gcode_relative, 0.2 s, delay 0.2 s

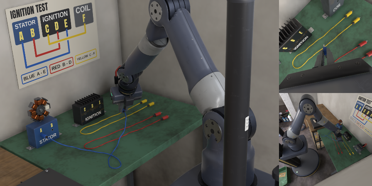R 626 -129 62, 47 -21 -86, -43 -90 -1, 11. Base. Camera -522 882 774, 66 -64 -39, -71 -70 -5

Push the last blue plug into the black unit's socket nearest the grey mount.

G91 G1 X19.4 Y6.0 Z-1.8 A0.1 B0.1 C8.0 S0.0
